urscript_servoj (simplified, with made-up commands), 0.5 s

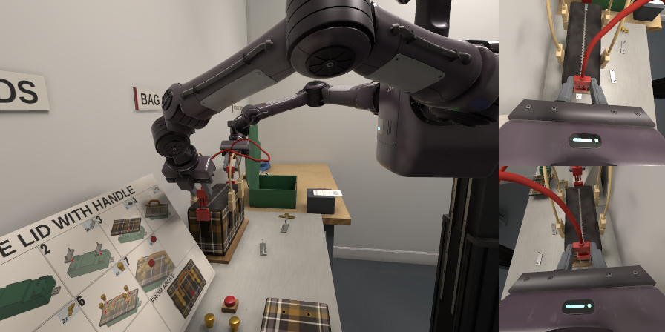R joints 102 47 -120 71 -36 58 -131, 604 -188 206, 0 79 -62, 100 0 0, 31. L joints 109 37 -124 77 -34 47 -119, 604 107 205, 0 -65 -76, -100 0 1, 31. Torso joints 752. Base. Camera 344 735 410, 20 -96 -21, -98 -20 -3
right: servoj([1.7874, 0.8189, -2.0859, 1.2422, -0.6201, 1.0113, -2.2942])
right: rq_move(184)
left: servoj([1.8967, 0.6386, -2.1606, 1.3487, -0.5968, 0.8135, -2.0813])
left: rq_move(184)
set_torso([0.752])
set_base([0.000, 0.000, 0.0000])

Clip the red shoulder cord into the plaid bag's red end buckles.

right: rq_move(254)
left: servoj([1.8768, 0.6506, -2.1568, 1.3499, -0.5769, 0.8083, -2.0893])
left: rq_move(188)
set_base([0.000, 0.000, 0.0003])
